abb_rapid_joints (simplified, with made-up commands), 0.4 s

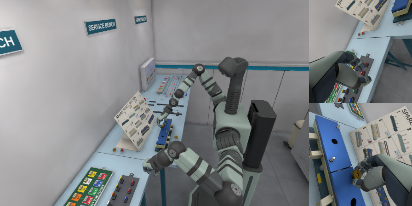R joints 146 22 30 121 18 2 -30, 484 -99 86, -1 0 -100, 86 50 -1, 17, tips 11 25 104, 21 55 105, 5 53 104, -8 35 47. L joints 146 84 63 112 78 -14 -83, 428 373 152, 0 0 -100, -90 43 0, 24, tips 13 -21 104, 19 -57 105, 5 -57 105, -8 -34 55. Torso joints 671. Base. Camera 234 893 842, 26 -84 -48, -96 -26 -6
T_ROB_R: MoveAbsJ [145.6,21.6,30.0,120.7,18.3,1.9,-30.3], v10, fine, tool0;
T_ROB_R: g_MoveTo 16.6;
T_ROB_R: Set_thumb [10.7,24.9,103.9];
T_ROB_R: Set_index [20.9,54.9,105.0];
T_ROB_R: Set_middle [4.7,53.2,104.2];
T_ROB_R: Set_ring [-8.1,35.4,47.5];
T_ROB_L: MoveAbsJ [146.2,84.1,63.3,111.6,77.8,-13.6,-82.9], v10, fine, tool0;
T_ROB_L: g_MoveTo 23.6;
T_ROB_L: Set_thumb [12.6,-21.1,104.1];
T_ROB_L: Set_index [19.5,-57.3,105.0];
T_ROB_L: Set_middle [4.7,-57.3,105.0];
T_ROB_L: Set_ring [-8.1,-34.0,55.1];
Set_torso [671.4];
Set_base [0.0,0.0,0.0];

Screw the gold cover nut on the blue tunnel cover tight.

T_ROB_R: MoveAbsJ [144.0,2.9,41.6,117.6,50.5,-0.8,30.5], v200, fine, tool0;
T_ROB_R: g_MoveTo 2.1;
T_ROB_R: Set_thumb [16.2,44.6,97.0];
T_ROB_R: Set_index [18.9,44.6,101.6];
T_ROB_R: Set_middle [4.3,46.4,101.5];
T_ROB_R: Set_ring [-8.0,34.8,48.0];
T_ROB_L: MoveAbsJ [146.1,84.0,63.2,111.5,77.7,-13.6,-83.0], v10, fine, tool0;
T_ROB_L: g_MoveTo 23.9;
T_ROB_L: Set_thumb [12.5,-21.1,104.1];
T_ROB_L: Set_index [19.4,-57.3,105.0];
T_ROB_L: Set_middle [4.7,-57.3,104.4];
T_ROB_L: Set_ring [-8.1,-33.9,54.6];
